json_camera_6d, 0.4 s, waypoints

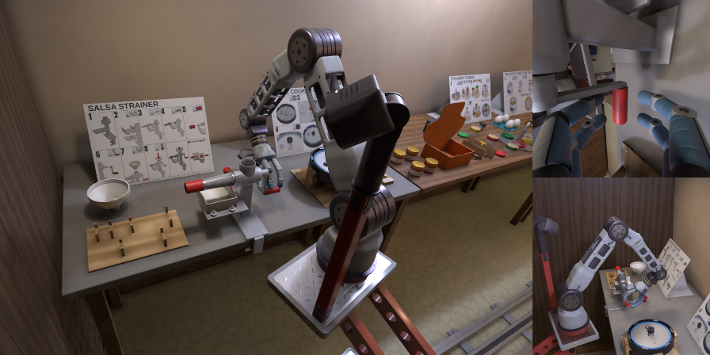R 17 31 1088, 26 96 -12, -40 22 89, 46, tips 19 -31 147, 18 31 146, -18 31 147, -18 -30 147. Base. Camera 734, 10 -82 -57
{"arm": {"position": [0.017, 0.031, 1.088], "rotation": [-0.879, 0.177, -0.442, -0.402, 0.222, 0.888], "gripper": 0.046, "thumb": [0.019, -0.031, 0.147], "index": [0.018, 0.031, 0.146], "middle": [-0.018, 0.031, 0.147], "ring": [-0.018, -0.030, 0.147]}, "base": [0.000, 0.000, 0.000]}

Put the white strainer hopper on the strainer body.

{"arm": {"position": [-0.003, -0.040, 1.108], "rotation": [-0.879, 0.182, -0.440, -0.428, 0.104, 0.898], "gripper": 0.079, "thumb": [0.019, -0.049, 0.147], "index": [0.018, 0.049, 0.147], "middle": [-0.018, 0.049, 0.147], "ring": [-0.018, -0.049, 0.147]}, "base": [0.000, 0.000, 0.000]}
